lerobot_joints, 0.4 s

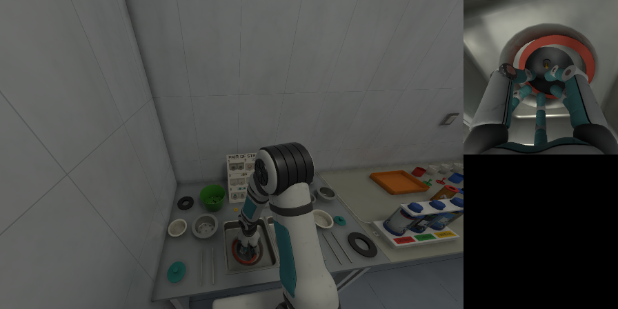R joints -9 30 136 -22 13 7, 408 37 801, 3 -8 -100, 91 42 0, 36, tips 0 -27 145, 24 -8 145, 15 21 145, -14 20 145, -23 -8 145. Torso joints 684. Base. Camera 29 176 1648, 82 -10 -57, -13 -99 0
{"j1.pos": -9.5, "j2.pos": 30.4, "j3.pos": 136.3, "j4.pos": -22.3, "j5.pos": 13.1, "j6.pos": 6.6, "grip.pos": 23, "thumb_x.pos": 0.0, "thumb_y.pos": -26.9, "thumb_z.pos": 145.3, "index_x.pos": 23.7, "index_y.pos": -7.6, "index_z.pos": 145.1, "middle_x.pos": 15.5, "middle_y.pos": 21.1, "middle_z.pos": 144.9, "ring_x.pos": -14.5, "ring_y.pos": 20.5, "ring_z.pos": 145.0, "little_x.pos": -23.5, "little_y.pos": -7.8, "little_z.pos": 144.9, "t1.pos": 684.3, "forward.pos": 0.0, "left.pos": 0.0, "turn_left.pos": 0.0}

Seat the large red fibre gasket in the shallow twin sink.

{"j1.pos": -14.2, "j2.pos": 30.5, "j3.pos": 137.4, "j4.pos": -59.4, "j5.pos": 16.2, "j6.pos": 35.2, "grip.pos": 15, "thumb_x.pos": 0.0, "thumb_y.pos": -22.0, "thumb_z.pos": 143.7, "index_x.pos": 17.8, "index_y.pos": -6.1, "index_z.pos": 142.4, "middle_x.pos": 11.1, "middle_y.pos": 15.5, "middle_z.pos": 142.3, "ring_x.pos": -11.4, "ring_y.pos": 14.8, "ring_z.pos": 142.4, "little_x.pos": -17.6, "little_y.pos": -5.8, "little_z.pos": 142.3, "t1.pos": 684.4, "forward.pos": -0.1, "left.pos": 0.2, "turn_left.pos": 0.0}
